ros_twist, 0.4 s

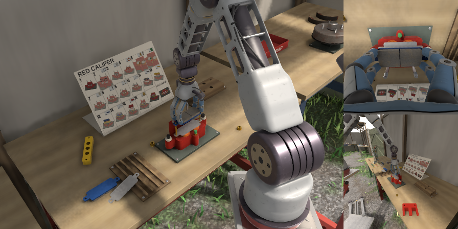R 403 -493 969, 0 0 -100, 75 66 0, 94, tips 19 -57 147, 18 53 147, -18 52 147, -18 -56 146. Base. Camera 420 529 1752, 4 -79 -61, -100 -1 -5

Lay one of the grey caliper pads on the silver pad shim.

twist: {linear: {x: 0.000, y: 0.000, z: -0.043}, angular: {x: 0.00, y: 0.00, z: 0.00}}
gripper: {position: 0.079}
thumb: {thumb_x: 0.000, thumb_y: 0.000, thumb_z: 0.000}
index: {index_x: 0.000, index_y: 0.000, index_z: 0.000}
middle: {middle_x: 0.000, middle_y: 0.000, middle_z: 0.000}
ring: {ring_x: 0.000, ring_y: 0.000, ring_z: 0.000}
cmd_vel: {linear: {x: 0.000, y: 0.000}, angular: {z: 0.000}}
